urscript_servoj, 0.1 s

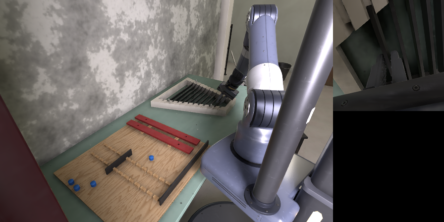R joints 47 59 83 42 35 -10, 480 -320 35, 40 14 -90, 86 29 43, 12. Torso joints 529. Base. Camera -171 535 615, 70 -49 -53, -59 -81 -3
servoj([0.8163, 1.0263, 1.4433, 0.7383, 0.6155, -0.1735])
rq_move(228)
set_torso([0.529])
set_base([0.000, 0.000, 0.0000])

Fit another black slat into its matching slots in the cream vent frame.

servoj([0.8196, 1.0161, 1.4496, 0.7346, 0.6198, -0.1721])
rq_move(209)
